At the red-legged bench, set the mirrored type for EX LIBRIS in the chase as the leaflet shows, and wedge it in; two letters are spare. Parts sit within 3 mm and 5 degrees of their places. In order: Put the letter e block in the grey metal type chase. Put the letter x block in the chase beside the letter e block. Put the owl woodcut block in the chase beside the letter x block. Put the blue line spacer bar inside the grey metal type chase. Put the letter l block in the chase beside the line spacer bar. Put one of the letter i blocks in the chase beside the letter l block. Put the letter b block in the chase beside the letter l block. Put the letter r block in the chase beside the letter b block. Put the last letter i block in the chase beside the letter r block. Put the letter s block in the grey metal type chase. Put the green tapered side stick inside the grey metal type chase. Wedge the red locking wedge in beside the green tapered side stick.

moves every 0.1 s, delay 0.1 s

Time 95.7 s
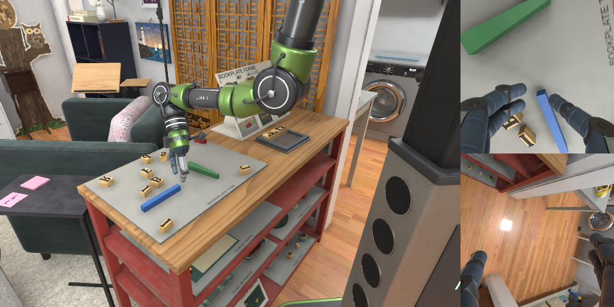C529 R669578488514579560518438577126t500425646i512574647m488574647e645541386 L457617431495600506548508413028t500523645i512478647m488478647e526541402

L474499468503468504500
L481499476502476503500
L490499485501486502500
L495499493500493501500
L499499497
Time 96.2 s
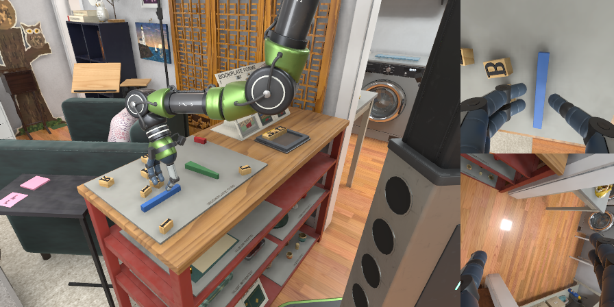C529 R669578488514579560518438576126t500425646i512574647m488574647e645541386 L448617420488599506576513437028t500523645i512478647m488478647e521541400

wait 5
L501499500
hold
hold
hold
L501505499500500498500
L501511499499500496500
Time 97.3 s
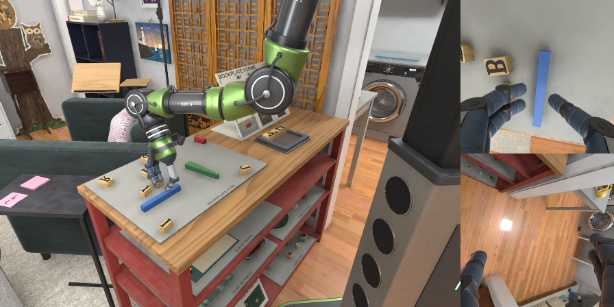C529 R669578488514579560518438576126t500425646i512574647m488574647e645541386 L448617420488599506577513438028t500523645i512478647m488478647e521540400

R501500499 L501516499498500494500
L500517499498500494500
L500517500498500495500
L500514500t500496500i500504500m500505500
L501511499t500495500i500505500
